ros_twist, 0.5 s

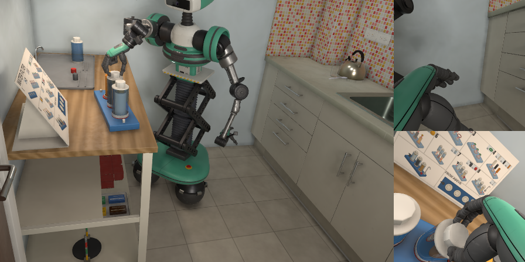R 668 -2 1035, 1 0 -100, 74 -68 0, 37, tips 13 20 124, 24 72 125, 6 73 125, -10 42 56, -22 42 51. L -112 351 508, -77 31 -55, 60 63 -48, 96, tips 15 12 123, 21 -106 124, 4 -106 125, -13 -107 122, -28 -104 102. Base. Camera 1758 948 1532, -80 -37 -47, -48 87 12

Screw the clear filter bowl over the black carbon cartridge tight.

right_twist: {linear: {x: 0.000, y: 0.001, z: -0.001}, angular: {x: -0.01, y: 0.00, z: 0.92}}
right_gripper: {position: 0.050}
right_thumb: {thumb_x: -0.001, thumb_y: -0.019, thumb_z: 0.001}
right_index: {index_x: 0.000, index_y: 0.016, index_z: 0.001}
right_middle: {middle_x: 0.000, middle_y: 0.016, middle_z: 0.001}
right_ring: {ring_x: 0.001, ring_y: -0.002, ring_z: 0.006}
right_little: {little_x: -0.001, little_y: -0.001, little_z: 0.004}
left_twist: {linear: {x: 0.000, y: 0.000, z: 0.000}, angular: {x: 0.00, y: 0.00, z: 0.00}}
left_gripper: {position: 0.096}
left_thumb: {thumb_x: 0.000, thumb_y: 0.000, thumb_z: 0.000}
left_index: {index_x: 0.000, index_y: 0.000, index_z: 0.000}
left_middle: {middle_x: 0.000, middle_y: 0.000, middle_z: 0.000}
left_ring: {ring_x: 0.000, ring_y: 0.000, ring_z: 0.000}
left_little: {little_x: 0.000, little_y: 0.000, little_z: 0.000}
cmd_vel: {linear: {x: 0.000, y: 0.000}, angular: {z: 0.000}}
